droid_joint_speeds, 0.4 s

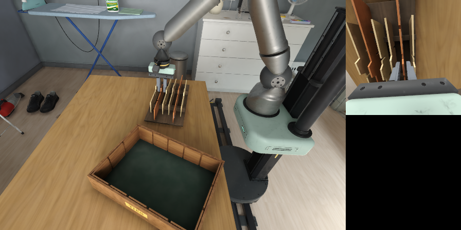R joints 12 25 8 110 -4 45 -85, 513 -46 69, 0 1 -100, 99 -13 0, 16. Torso joints 403. Camera 467 672 547, -1 -75 -67, -100 -2 5

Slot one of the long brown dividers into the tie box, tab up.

[0.00, 0.00, 0.00, 0.00, 0.00, 0.00, 0.00, 1.00, 0.000]
